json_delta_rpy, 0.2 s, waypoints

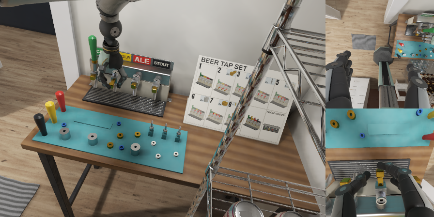R 591 -277 135, 0 3 -100, -6 100 3, 44, tips 0 -31 145, 23 2 143, 0 30 147, -23 33 146. L 537 145 543, 0 0 -100, 0 -100 0, 126, tips 0 76 145, 23 -74 147, 0 -74 147, -23 -74 147. Base. Camera -111 -552 671, 75 5 -66, 17 -98 12

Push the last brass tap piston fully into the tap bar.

{"right": {"position": {"x": 17.5, "y": -0.6, "z": -0.1}, "rotation": {"roll": -0.3, "pitch": 0.2, "yaw": -0.6}, "grip": 0.32, "thumb": {"thumb_x": 0.0, "thumb_y": 3.3, "thumb_z": -0.4}, "index": {"index_x": 0.0, "index_y": -0.2, "index_z": 0.0}, "middle": {"middle_x": 0.0, "middle_y": 0.2, "middle_z": 0.3}, "ring": {"ring_x": 0.0, "ring_y": 2.3, "ring_z": 0.3}}, "left": {"position": {"x": 0.2, "y": 0.4, "z": -0.1}, "rotation": {"roll": 0.0, "pitch": -0.1, "yaw": 0.0}}, "base": {"forward": -0.4, "left": 0.1, "turn_left": 0.0}}
